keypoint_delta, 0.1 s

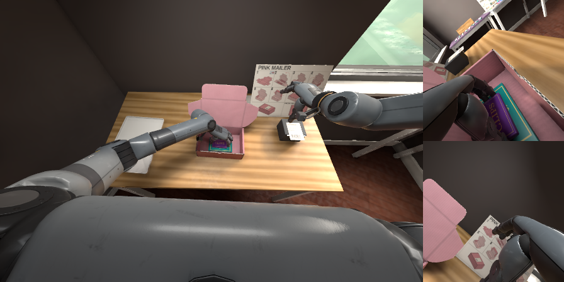R 292 403 377, -2 95 31, -7 -31 95, 96, tips 17 -13 122, 29 105 124, 6 107 124, -18 107 121. L 49 710 375, -1 100 0, -100 -1 8, 80, tips 16 3 124, 28 -93 125, 6 -94 125, -16 -88 121. Base. Head 3 61. Camera 1540, 0 88 48, 100 0 0

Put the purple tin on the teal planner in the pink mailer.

R500500500t500500500i500502499m500500500r500500500 L501500500513501499484501501t502481502i500513500m500506500r499500500 B500500500
